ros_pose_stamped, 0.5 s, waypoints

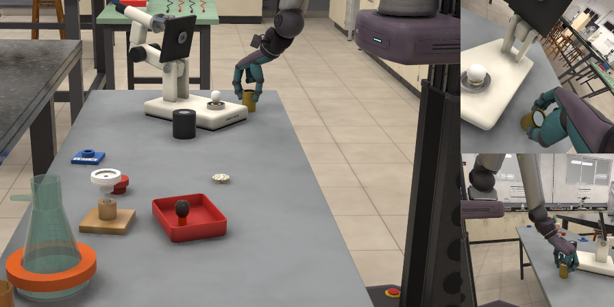R 331 -338 44, 0 0 -100, 62 -78 0, 30, tips 16 22 124, 24 66 125, 6 68 126, -10 40 61, -21 40 55. Camera 786 1499 529, -20 -92 -33, -98 21 1
pose: {position: {x: 0.3310, y: -0.3381, z: 0.0437}, orientation: {x: -0.944, y: -0.329, z: -0.001, w: 0.001}}
gripper: {position: 0.0298}
thumb: {thumb_x: 0.0156, thumb_y: 0.0223, thumb_z: 0.1244}
index: {index_x: 0.0242, index_y: 0.0661, index_z: 0.1253}
middle: {middle_x: 0.0057, middle_y: 0.0681, middle_z: 0.1255}
ring: {ring_x: -0.0101, ring_y: 0.0404, ring_z: 0.0611}
little: {little_x: -0.0211, little_y: 0.0402, little_z: 0.0551}

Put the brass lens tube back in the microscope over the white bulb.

pose: {position: {x: 0.3315, y: -0.3381, z: 0.0967}, orientation: {x: -0.938, y: -0.346, z: -0.001, w: 0.001}}
gripper: {position: 0.0148}
thumb: {thumb_x: 0.0167, thumb_y: 0.0432, thumb_z: 0.1184}
index: {index_x: 0.0222, index_y: 0.0560, index_z: 0.1220}
middle: {middle_x: 0.0057, middle_y: 0.0577, middle_z: 0.1219}
ring: {ring_x: -0.0101, ring_y: 0.0409, ring_z: 0.0579}
little: {little_x: -0.0215, little_y: 0.0412, little_z: 0.0515}
